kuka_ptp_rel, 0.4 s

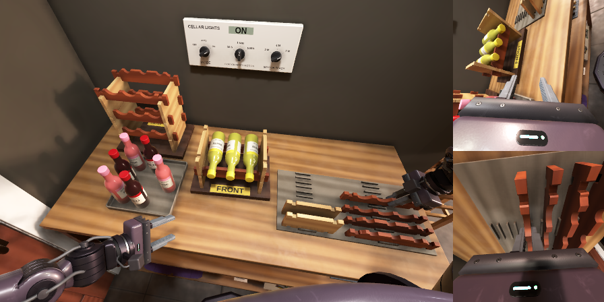R joints 69 76 -118 46 -46 48 4, 334 -650 53, 13 32 -94, -93 37 0, 12. L joints 65 71 -122 123 9 -2 -9, 373 96 123, 41 -73 -54, -68 16 -72, 47. Torso joints 819. Base. Head -12 50. Camera 130 -19 725, 63 -13 -77, -21 -98 0

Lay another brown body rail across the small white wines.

R: PTP_REL {A1 13.93, A2 7.46, A3 4.63, A4 14.73, A5 -15.30, A6 -13.86, A7 -2.21}
R: GRIP(0.4)
L: PTP_REL {A1 0.03, A2 -0.06, A3 0.03, A4 -0.07, A5 -0.06, A6 0.02, A7 0.09}
